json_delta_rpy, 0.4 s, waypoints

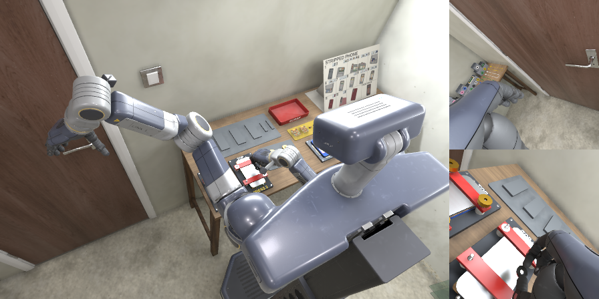R 402 -63 919, 0 0 -100, 97 24 0, 6, tips 17 31 107, 18 61 108, 7 44 67, -10 42 60, -21 40 54. L 423 528 1367, 0 0 -100, -59 -80 0, 96, tips 15 12 123, 21 -106 124, 4 -106 125, -13 -107 122, -28 -104 102. Base. Camera -95 392 1919, 53 -29 -80, -44 -90 4

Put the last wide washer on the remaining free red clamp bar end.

{"right": {"position": {"x": -27.8, "y": 65.6, "z": -6.4}, "rotation": {"roll": 0.1, "pitch": 0.0, "yaw": 6.3}, "grip": 0.02, "thumb": {"thumb_x": 1.1, "thumb_y": 2.1, "thumb_z": -1.2}, "index": {"index_x": 0.5, "index_y": -3.0, "index_z": -1.6}, "middle": {"middle_x": 0.0, "middle_y": 0.0, "middle_z": -0.2}, "ring": {"ring_x": -0.1, "ring_y": -0.2, "ring_z": -0.4}, "little": {"little_x": 0.3, "little_y": -0.7, "little_z": -0.9}}, "left": {"position": {"x": 0.6, "y": -0.4, "z": -0.1}, "rotation": {"roll": 0.2, "pitch": 0.0, "yaw": 0.1}}, "base": {"forward": -0.1, "left": 0.0, "turn_left": 0.0}}
